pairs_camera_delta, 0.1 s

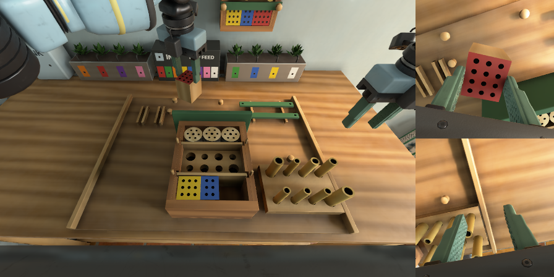R 341 -37 367, 0 60 80, 100 1 -1, 49. L -58 -184 481, 4 55 83, 85 41 -32, 50. Base. Head 0 53. Camera 436, 0 -60 -80

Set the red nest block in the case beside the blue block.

R: position x=+0 y=+0 z=+0 rotation rx=-0.1 ry=+0.0 rz=+0.0 | L: position x=+10 y=+0 z=-49 rotation rx=+0.0 ry=+3.3 rz=+4.4 grip=-10 | base forward=+0 left=+0 turn_left=+0.0
